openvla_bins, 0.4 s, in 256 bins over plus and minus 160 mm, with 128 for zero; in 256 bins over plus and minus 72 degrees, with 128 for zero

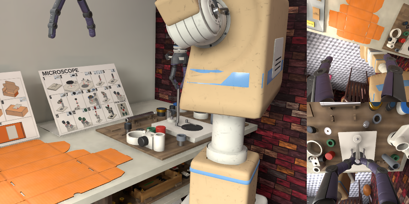R 114 -71 1337, -1 97 24, 77 -15 62, 7, tips 0 -12 145, 0 11 146. L -207 -182 783, -1 97 24, 48 -21 86, 126, tips 0 75 146, 0 -74 147. Base. Camera 452, 1 -97 -24

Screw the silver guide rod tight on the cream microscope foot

128 128 128 126 206 147 0 128 128 128 128 128 128 128 128 128 128 128 128 255 128 128 128 128 128 128 128 128 128
